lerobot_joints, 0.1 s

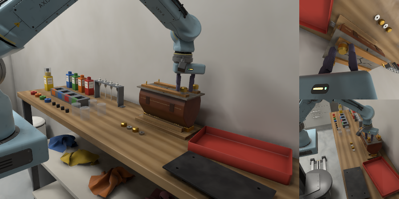R joints 39 43 23 84 -36 67 -77, 586 -253 186, 0 1 -100, -73 69 0, 34. Torso joints 540. Base. Camera -27 -654 350, 72 63 -28, 67 -74 5
{"j1.pos": 39.4, "j2.pos": 43.0, "j3.pos": 22.6, "j4.pos": 83.7, "j5.pos": -36.1, "j6.pos": 66.9, "j7.pos": -77.4, "grip.pos": 47, "t1.pos": 539.9, "forward.pos": 0.0, "left.pos": 0.0, "turn_left.pos": 0.0}

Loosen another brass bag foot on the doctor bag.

{"j1.pos": 35.6, "j2.pos": 42.7, "j3.pos": 17.6, "j4.pos": 82.7, "j5.pos": -32.0, "j6.pos": 66.5, "j7.pos": -52.4, "grip.pos": 47, "t1.pos": 539.7, "forward.pos": 0.0, "left.pos": -0.1, "turn_left.pos": 0.0}
